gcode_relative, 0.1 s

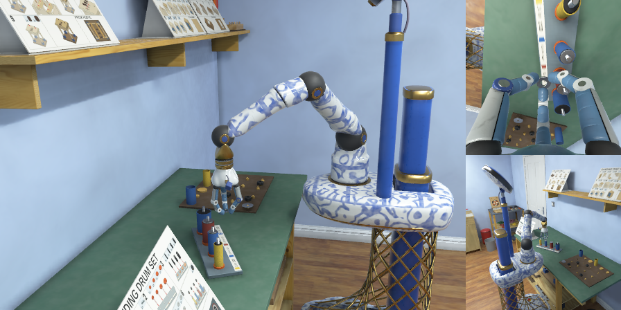R 451 354 165, -1 -1 -100, 99 -10 -1, 18, tips 0 -17 147, 16 8 147, -15 8 146. Base. Camera 43 1728 772, 26 -93 -28, -97 -26 -3

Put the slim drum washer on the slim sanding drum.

G91 G1 X-0.5 Y23.0 Z-1.6 A0.0 B0.0 C0.0 S3.2
